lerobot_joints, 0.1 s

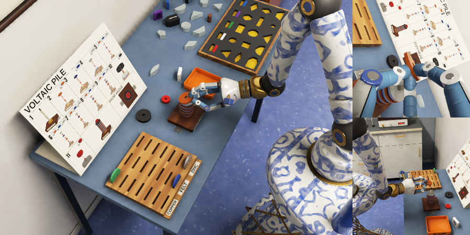R joints 18 40 10 141 -54 -70 58, 503 138 155, 67 70 -25, 72 -54 45, 1, tips 0 -8 145, 9 6 146, -6 1 144. Torso joints 570. Base. Camera -32 725 1171, 42 -40 -82, -69 -72 0
{"j1.pos": 17.6, "j2.pos": 39.6, "j3.pos": 10.4, "j4.pos": 141.0, "j5.pos": -54.2, "j6.pos": -70.4, "j7.pos": 58.4, "grip.pos": 1, "thumb_x.pos": 0.0, "thumb_y.pos": -8.0, "thumb_z.pos": 145.0, "index_x.pos": 9.3, "index_y.pos": 6.2, "index_z.pos": 146.1, "middle_x.pos": -6.2, "middle_y.pos": 1.2, "middle_z.pos": 144.5, "t1.pos": 570.3, "forward.pos": 0.0, "left.pos": 0.0, "turn_left.pos": 0.0}

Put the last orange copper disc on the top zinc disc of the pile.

{"j1.pos": 22.0, "j2.pos": 48.6, "j3.pos": 8.5, "j4.pos": 134.2, "j5.pos": -63.0, "j6.pos": -79.3, "j7.pos": 55.6, "grip.pos": 1, "thumb_x.pos": 0.0, "thumb_y.pos": 2.6, "thumb_z.pos": 138.4, "index_x.pos": -9.5, "index_y.pos": -6.1, "index_z.pos": 132.6, "middle_x.pos": 9.8, "middle_y.pos": -5.4, "middle_z.pos": 133.7, "t1.pos": 570.4, "forward.pos": 0.0, "left.pos": 0.0, "turn_left.pos": 0.0}
